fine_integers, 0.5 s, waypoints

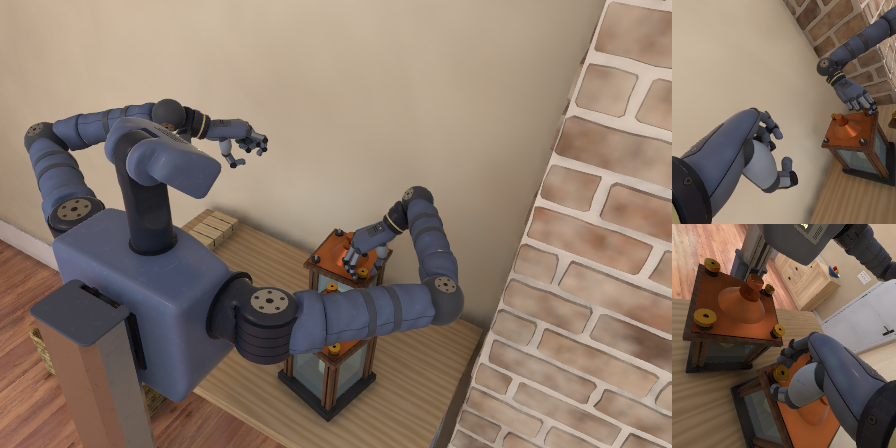R 492 -208 1077, -4 4 -100, -69 72 5, 34, tips 15 23 124, 24 71 126, 7 71 126, -10 40 66, -22 39 60. L 479 115 1282, 33 -34 -88, -62 63 -47, 18, tips 17 -24 106, 17 -70 108, 6 -44 74, -10 -40 66, -21 -39 60. Base. Camera -450 -606 1994, 71 36 -61, 51 -86 7
49236,-20847,107707,11613,-28941,-754,3365,1511,2258,12413,2387,7122,12558,671,7123,12555,-971,4005,6605,-2163,3872,5951,47918,11512,128178,-10927,26688,-6738,1811,1697,-2393,10596,1684,-7025,10759,650,-4381,7388,-957,-4010,6565,-2149,-3872,5971,0,0,0

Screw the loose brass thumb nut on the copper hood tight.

49277,-20803,107680,10380,-29483,-683,1867,1522,2925,12463,2390,6310,12565,671,6308,12563,-971,4003,6576,-2097,3880,5867,47968,11531,128198,-10931,26689,-6741,1804,1702,-2327,10617,1672,-7065,10756,651,-4310,7286,-957,-4010,6572,-2088,-3887,5919,-10,1,0
